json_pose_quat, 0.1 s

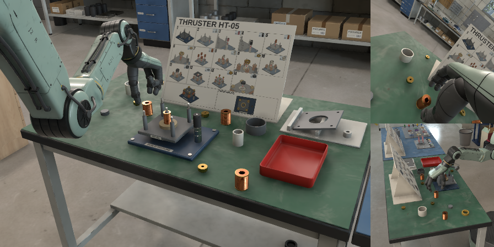R 601 319 74, 0 0 -100, 97 26 0, 61, tips 19 16 149, 31 96 150, 8 97 150, -13 48 80. Base. Camera -88 -589 565, 61 64 -47, 71 -71 -5
{"arm": {"position": [0.601, 0.319, 0.074], "rotation": [0.000, -0.609, -0.793, 0.000], "gripper": 0.061, "thumb": [0.019, 0.016, 0.149], "index": [0.031, 0.096, 0.150], "middle": [0.008, 0.097, 0.150], "ring": [-0.013, 0.048, 0.080]}, "base": [0.000, 0.000, 0.000]}

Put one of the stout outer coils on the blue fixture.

{"arm": {"rotation": [0.000, -0.608, -0.794, 0.000], "index": [0.031, 0.097, 0.150]}}
